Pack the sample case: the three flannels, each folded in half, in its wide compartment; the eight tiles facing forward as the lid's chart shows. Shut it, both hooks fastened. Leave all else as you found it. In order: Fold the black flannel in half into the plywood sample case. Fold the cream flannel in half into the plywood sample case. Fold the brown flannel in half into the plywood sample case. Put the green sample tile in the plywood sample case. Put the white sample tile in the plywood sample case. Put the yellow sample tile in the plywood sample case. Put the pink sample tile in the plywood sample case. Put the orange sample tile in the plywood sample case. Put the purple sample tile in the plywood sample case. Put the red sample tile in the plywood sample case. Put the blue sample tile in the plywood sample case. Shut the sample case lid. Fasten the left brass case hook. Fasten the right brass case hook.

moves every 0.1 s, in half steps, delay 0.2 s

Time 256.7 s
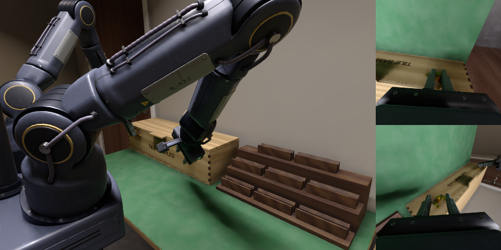C514 R493571431479566572452429552036e522479334 L433575509530594517432508573015e408453460

L500496497509500508500
L502494496515500514500
L502494496519500518500
L502494496520500520500
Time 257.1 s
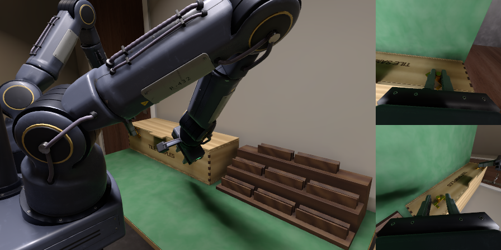C514 R493571431479567572452429552036e522479334 L433575509526594522431502573015e409452458

L502494496520500520500
L502494496520502520500
L502494496520502520500
L503494495520502520500
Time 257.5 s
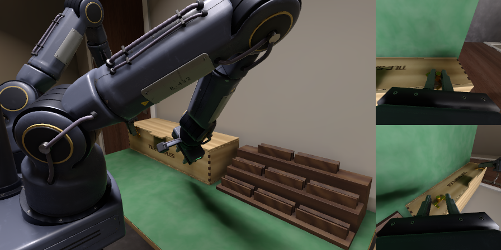C514 R493571431479566572452429552036e522479334 L433573509513593536432482571015e419452449

L503494495523500520500
L503494495523500520500
L503496495520500520500
L502496496515500514500
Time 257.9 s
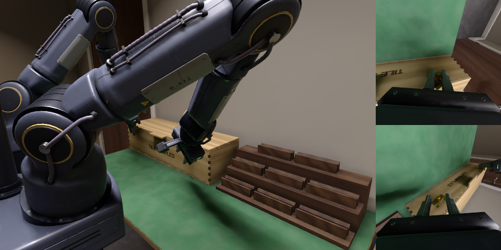C514 R493571431479566572452429552036e522479334 L434572509500587550436461567015e433457435

L502498496512502511500
hold
hold
hold
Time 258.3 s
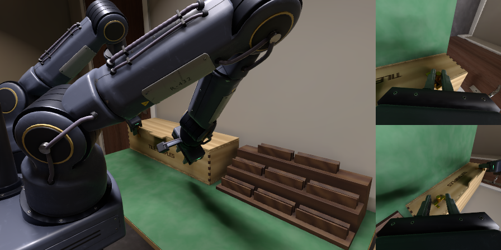C514 R493571431479566572452429552036e522479334 L434571508492580559441448562015e445466422

L499500499500500500500
L500500497503500503500
L500500497505500506500
L500500497507500507500e528536465
L500500497508500509500e528540462
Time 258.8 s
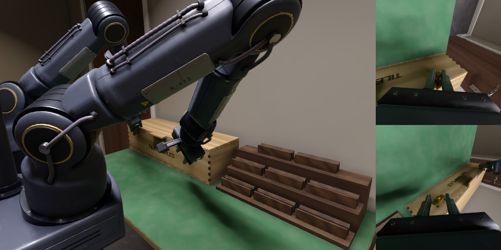C514 R493571431479566572452429552036e522479334 L434571508491580560442447562015e446468420

L500500497509500510500
L502500496509500510500
L502500496508500509500
L500500497509500508500
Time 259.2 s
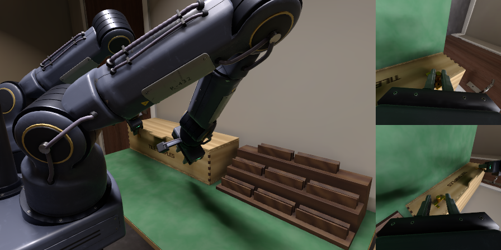C514 R493571431479566572452429552036e522479334 L435571508486575565445440558015e452476411

L500500497509502508500
L500500497509502510500
L502498496509500510500
L502498496508500509500
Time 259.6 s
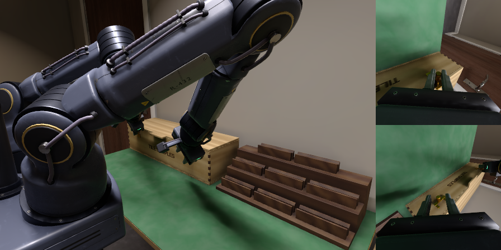C514 R493571431479566572452429552036e522479334 L435570508481569570449432553015e456486402

L499498499500500500500
L497500500499502499500
hold
L499500501500500500500
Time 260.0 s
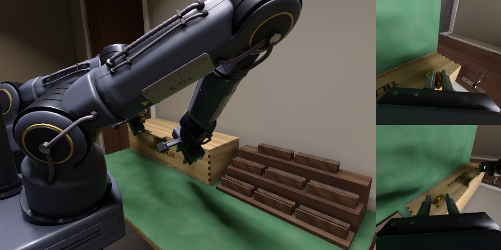C514 R493571431479566572452429552036e522479334 L435570508477565573453427550015e458495397

hold
hold
L500500500500500500517
L499498501503500500500
